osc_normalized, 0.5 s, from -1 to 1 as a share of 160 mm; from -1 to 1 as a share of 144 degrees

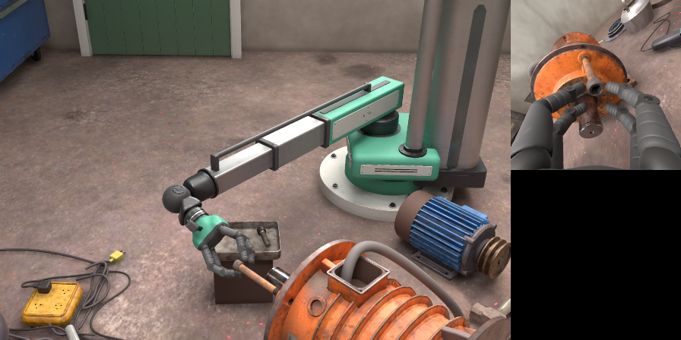R 459 811 271, -70 65 -30, 64 37 -67, 29, tips 19 -22 146, 18 22 147, -18 22 146, -18 -22 147. Camera 349 1907 1184, 6 -86 -51, -100 -6 -1

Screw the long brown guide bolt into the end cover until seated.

[0.085, 0.078, -0.022, 0.287, -0.276, 0.125, 0.54, 0.000, 0.000, 0.000, 0.000, 0.000, 0.000, 0.000, 0.000, 0.000, 0.000, 0.000, 0.000]
